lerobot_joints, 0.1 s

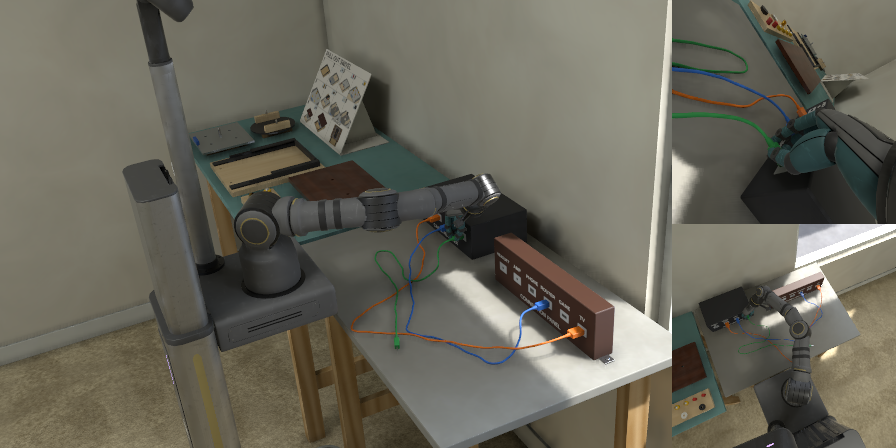R joints 35 86 71 57 -32 68 -95, 577 64 62, 10 9 -99, -15 99 8, 4, tips 20 38 103, 24 56 107, 5 54 107. Torso joints 575. Base. Camera -292 -1544 1080, 28 84 -46, 92 -37 -12
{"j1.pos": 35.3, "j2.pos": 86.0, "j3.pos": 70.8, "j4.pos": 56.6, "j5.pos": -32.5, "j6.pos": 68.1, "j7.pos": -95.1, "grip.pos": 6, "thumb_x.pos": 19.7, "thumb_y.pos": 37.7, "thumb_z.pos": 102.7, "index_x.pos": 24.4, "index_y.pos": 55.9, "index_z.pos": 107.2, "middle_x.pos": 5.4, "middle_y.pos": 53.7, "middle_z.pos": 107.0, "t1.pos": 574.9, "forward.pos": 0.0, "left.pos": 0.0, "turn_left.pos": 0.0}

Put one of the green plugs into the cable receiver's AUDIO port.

{"j1.pos": 37.4, "j2.pos": 84.9, "j3.pos": 70.5, "j4.pos": 61.0, "j5.pos": -32.8, "j6.pos": 65.3, "j7.pos": -93.7, "grip.pos": 0, "thumb_x.pos": 15.0, "thumb_y.pos": 50.0, "thumb_z.pos": 97.3, "index_x.pos": 18.4, "index_y.pos": 39.1, "index_z.pos": 102.0, "middle_x.pos": 4.8, "middle_y.pos": 39.6, "middle_z.pos": 101.0, "t1.pos": 574.7, "forward.pos": 0.3, "left.pos": 0.0, "turn_left.pos": 0.0}
